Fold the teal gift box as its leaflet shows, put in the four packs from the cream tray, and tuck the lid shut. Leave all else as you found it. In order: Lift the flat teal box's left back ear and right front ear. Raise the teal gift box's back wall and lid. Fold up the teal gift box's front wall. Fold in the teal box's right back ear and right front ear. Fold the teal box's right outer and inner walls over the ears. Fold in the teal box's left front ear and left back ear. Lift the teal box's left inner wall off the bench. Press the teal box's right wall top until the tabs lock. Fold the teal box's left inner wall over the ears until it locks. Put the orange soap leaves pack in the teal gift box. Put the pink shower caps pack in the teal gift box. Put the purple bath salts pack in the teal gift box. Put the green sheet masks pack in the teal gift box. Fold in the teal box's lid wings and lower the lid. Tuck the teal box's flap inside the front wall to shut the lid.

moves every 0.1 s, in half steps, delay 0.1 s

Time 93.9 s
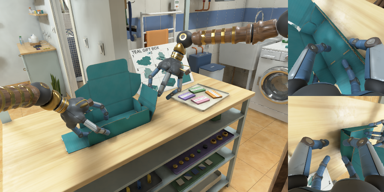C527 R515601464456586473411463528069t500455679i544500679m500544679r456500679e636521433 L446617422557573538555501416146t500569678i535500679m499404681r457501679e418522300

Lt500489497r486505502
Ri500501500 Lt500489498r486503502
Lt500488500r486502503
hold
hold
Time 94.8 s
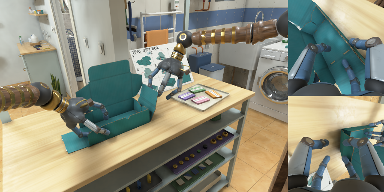C527 R515601464456586473411463528069t500455679i544500679m500544679r456500679e635521434 L446617422557573538555501416144t500569679i535500679m500405681r457501679e418522300

R453490496
R456490489502498498500
R459494479500500502500
R463500474499500506500
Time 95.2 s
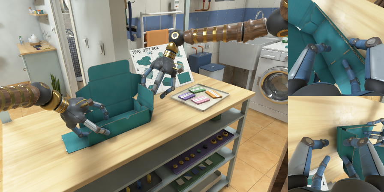C527 R506599463459587472410465526069t500455679i544500679m500544679r456500679e628520438 L446617422557573538555501417144t500569679i535500679m500405681r457501679e418522300

R467510476494500513500e482518488
R469520478488502518500
R475528481488502520500
R480532484490500517500
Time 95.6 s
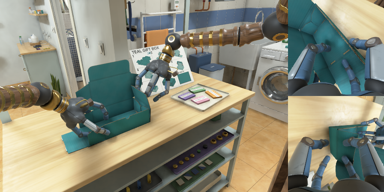C527 R499601458451581468413459528069t500455679i544500678m500544679r456500679e625524435 L446617422557573538555501417144t500569679i535500679m500405681r457501679e418522300

R487534490493500511500i501500501
R493534493497500504500
R497530494m500501501
R502528498
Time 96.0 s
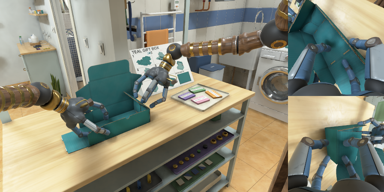C527 R495608456444574463417453531069t500455679i545502679m501544678r456500679e621530430 L446617422557573538555501417144t500569679i535500679m500405681r457501679e418522300

R504524500i499498500m497499500
R502518500i498497500
R498508496i498496500m495497500
R493500493i497495500
